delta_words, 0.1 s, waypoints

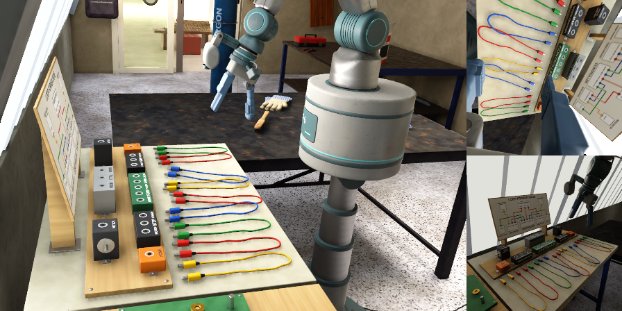R -19 373 1241, -42 90 -11, -87 -43 -24, 90. Base. Camera 655, 3 38 92, 100 -7 0

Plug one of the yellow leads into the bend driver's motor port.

R down 14 ccw 1 B501501500
